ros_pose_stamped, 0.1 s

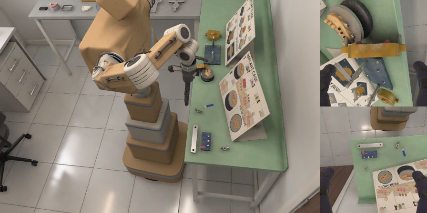R 358 -199 435, 0 0 -100, 0 100 0, 126, tips 0 -74 146, 0 74 147. L 296 293 81, 55 34 -76, -84 21 -51, 126, tips 0 75 146, 0 -74 147. Base. Camera 528 -909 1384, -24 52 -82, 96 25 -12
right_pose: {position: {x: 0.3579, y: -0.1986, z: 0.4355}, orientation: {x: 0.000, y: -1.000, z: -0.001, w: 0.000}}
right_gripper: {position: 0.1261}
right_thumb: {thumb_x: 0.0000, thumb_y: -0.0744, thumb_z: 0.1461}
right_index: {index_x: 0.0000, index_y: 0.0736, index_z: 0.1467}
left_pose: {position: {x: 0.2957, y: 0.2933, z: 0.0814}, orientation: {x: -0.627, y: 0.699, z: -0.059, w: 0.339}}
left_gripper: {position: 0.1261}
left_thumb: {thumb_x: 0.0000, thumb_y: 0.0748, thumb_z: 0.1459}
left_index: {index_x: 0.0000, index_y: -0.0739, index_z: 0.1466}
base: {forward: 0.0000, left: 0.0000, turn_left: 0.000}

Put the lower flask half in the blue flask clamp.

right_pose: {position: {x: 0.3579, y: -0.1986, z: 0.4354}, orientation: {x: 0.000, y: -1.000, z: -0.001, w: 0.000}}
left_pose: {position: {x: 0.3049, y: 0.2875, z: 0.0648}, orientation: {x: -0.627, y: 0.699, z: -0.061, w: 0.338}}
left_thumb: {thumb_x: 0.0000, thumb_y: 0.0744, thumb_z: 0.1465}
left_index: {index_x: 0.0000, index_y: -0.0738, index_z: 0.1466}
base: {forward: 0.0002, left: -0.0001, turn_left: 0.000}
